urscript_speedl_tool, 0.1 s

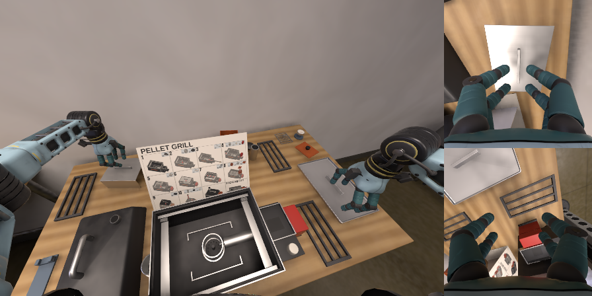R 389 449 220, 0 100 0, -12 0 -99, 74, tips 19 -45 131, 19 45 131, -19 45 131, -19 -45 131. L -468 537 421, 0 100 -1, -1 1 100, 25, tips 19 20 131, 19 -21 131, -19 -21 131, -19 21 131. Base. Head 0 47. Camera 669, 0 73 68, 100 0 0

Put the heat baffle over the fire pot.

speedl(in_tool([0.000, 0.000, 0.000, 0.00, 0.00, 0.00]), a=5) # right
rq_move(85) # right
set_thumb([0.000, 0.000, 0.000]) # right
set_index([0.000, 0.000, 0.000]) # right
set_middle([0.000, 0.000, 0.000]) # right
set_ring([0.000, 0.000, 0.000]) # right
speedl(in_tool([0.001, 0.001, 0.093, 0.00, 0.00, 0.00]), a=5) # left
rq_move(217) # left
set_thumb([0.000, 0.047, 0.008]) # left
set_index([0.000, -0.066, 0.018]) # left
set_middle([0.000, -0.066, 0.019]) # left
set_ring([0.000, 0.067, 0.018]) # left
set_base([0.000, 0.000, 0.00])
set_head([0.00, 0.00])
